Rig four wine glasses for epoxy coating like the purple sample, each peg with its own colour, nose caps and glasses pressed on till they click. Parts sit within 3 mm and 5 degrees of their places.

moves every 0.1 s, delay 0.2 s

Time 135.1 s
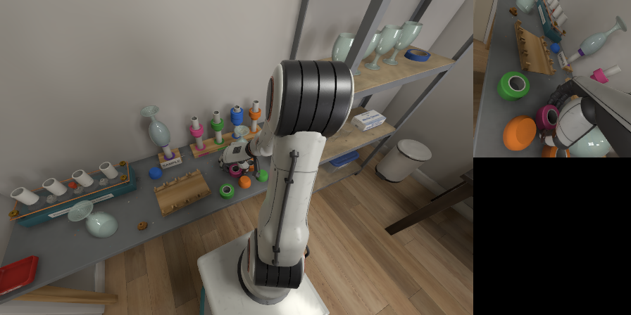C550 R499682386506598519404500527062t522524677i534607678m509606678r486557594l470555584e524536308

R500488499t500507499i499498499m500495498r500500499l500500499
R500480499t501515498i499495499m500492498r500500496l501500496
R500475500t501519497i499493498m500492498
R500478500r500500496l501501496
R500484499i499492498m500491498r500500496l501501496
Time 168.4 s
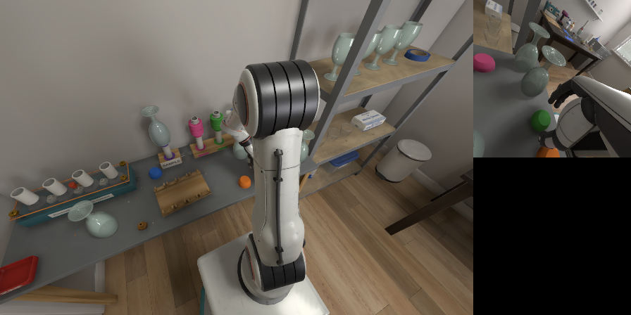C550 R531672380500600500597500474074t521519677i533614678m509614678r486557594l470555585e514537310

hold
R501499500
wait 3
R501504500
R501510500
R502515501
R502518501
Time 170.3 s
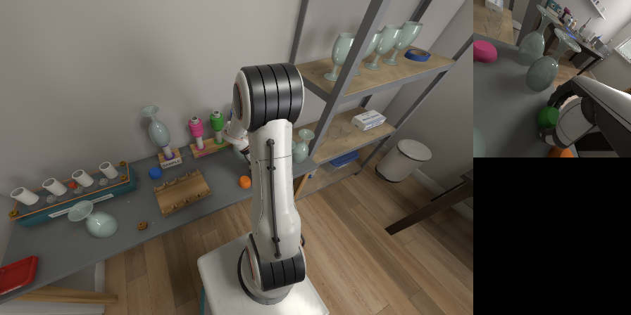C550 R532684381500600500597500474057t522526677i533605678m509604679r486557594l470555585e513542319

Ri500495500
Ri500495500
R500494499t500509499i500497500m500497500
R500487499t502528494i499490497m499489497r500501497l500501497
R500480500t503544488i498482495m499481494r500500496l501501496
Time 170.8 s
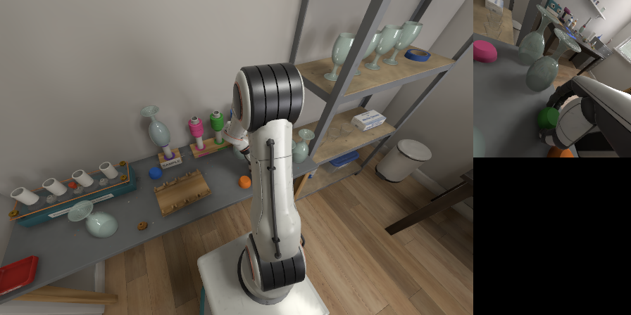C550 R532684380500600500597500474056t522524677i534598678m509603678r486557594l470555585e513542319

R500476500t504547486i497477493m499478492r500500496
R500478500t504546486i497475493m499476492r500500496l501501496
R501484499r500500496
R501492499r500500496l501501497
Rt504547485r500501496l500501497
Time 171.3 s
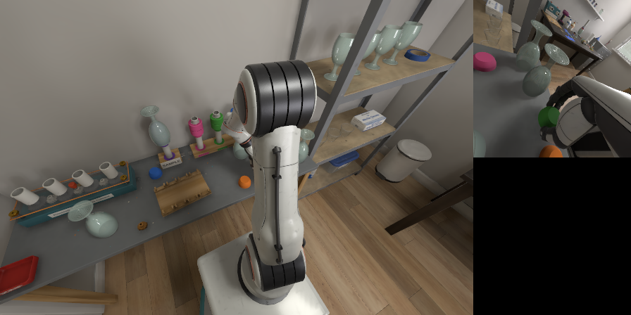C550 R532673381500600500597500474050t522529676i534599678m508601678r486557588l470557579e514538312

hold
Rr499501496l500501497
R500498499
R498493500500499500500r499501497l500501497
R495487501500497500500
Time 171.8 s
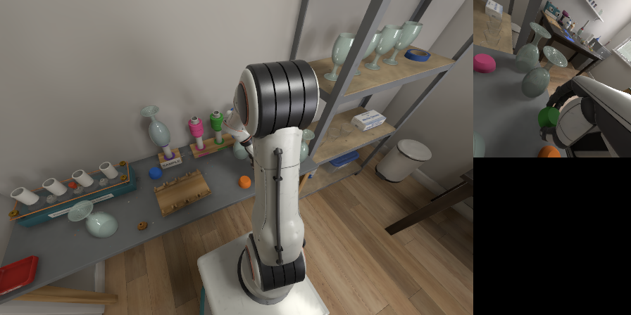C550 R532672381500600500597500474050t522529676i534598678m508601678r486558583l470559575e514537311

R491479503500494500500r500502498
R487471504500492500500
R482463506500489500500
R479458508500486500500
R475456511500484500500
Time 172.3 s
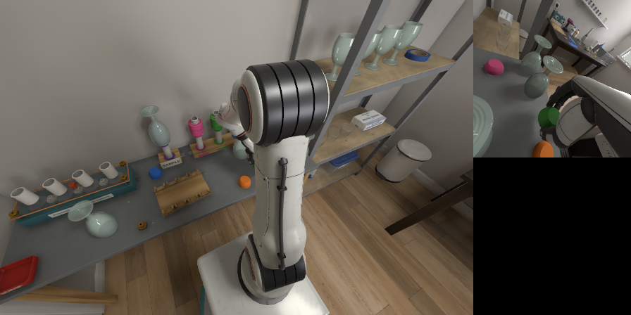C550 R527661382500600500599500484050t522529676i534598678m508601678r486560580l469559573e515535304

R472458513500484500500
R470461516500483500500
R469463518500482501500
R467467520500482501500
R466469522500482501500
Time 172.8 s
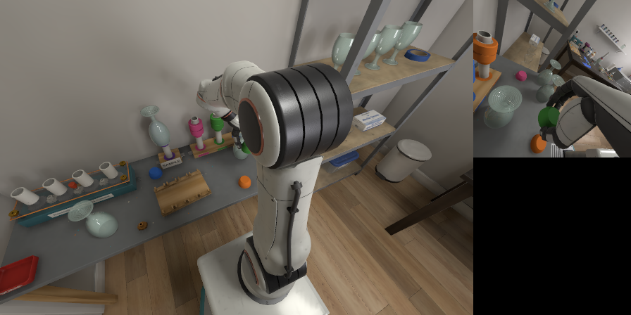C550 R512638389501600500599499515050t522529676i534598678m508601678r486560580l469559573e515532293

R466473524500482501500
R465475527501482501500
R464479530501482501500
R464482532501482501500t503547485r500501499
R466487536501482501500
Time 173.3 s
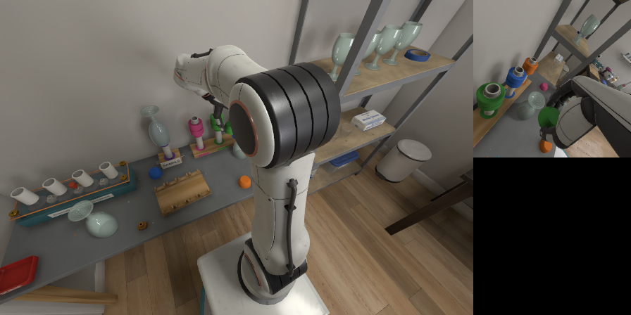C550 R493623403501600499588500547050t522529676i534598678m508601678r486560580l469559573e513532294

R468490539501482501500
R472496542501484501500
R478500544501485501500
R490504540501488502500
R500506534502491502500
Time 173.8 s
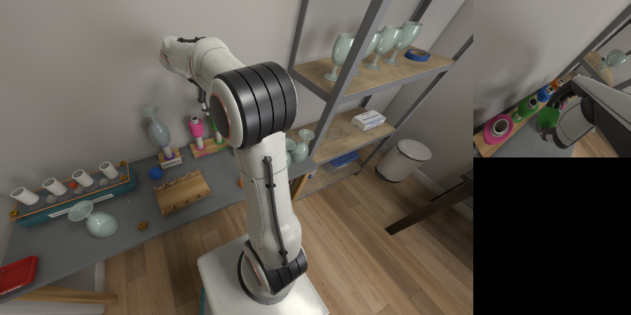C550 R476617424502600499568500573050t522529676i534598678m508601678r486561579l469559572e506537306

R506505525502494502500
R507504516502496501500
R505502508502498501500
R503501502
hold
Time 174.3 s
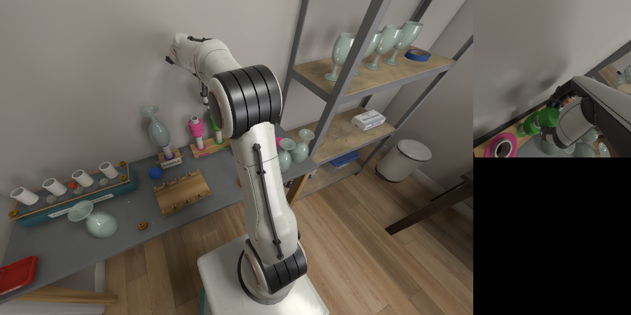C550 R475620438501600499558500582050t522529676i534598678m508601678r486561579l469559572e503542315

hold
hold
hold
R499504501499500498500
R497510502497500496500
R497516502497500496500
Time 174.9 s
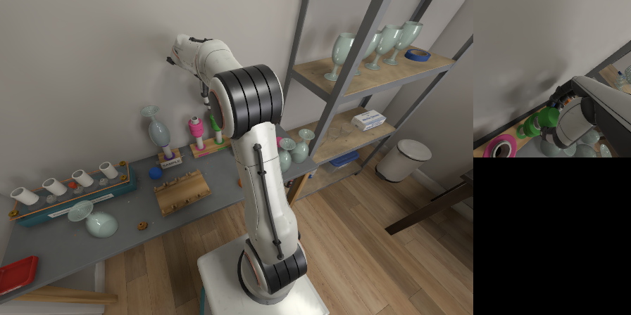C550 R476620438500600500557500582050t522529676i534598678m508601678r486561579l469559572e504542315

R500516500
R501513499
R501510499
R501510499
R501511499
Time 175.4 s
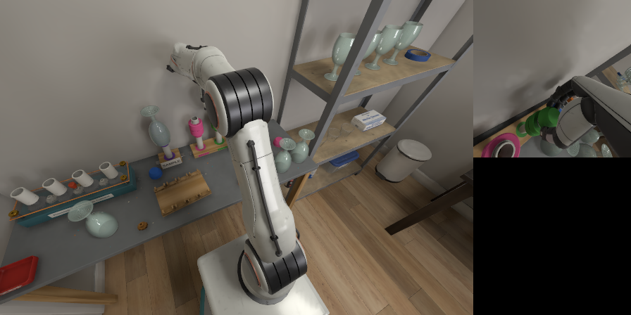C550 R475628439505600496557500582050t522529676i534598678m508601678r486561579l469559572e501545320

R501510499
R500508499
R500507499
R500508499
R501511498t502546485m500477491
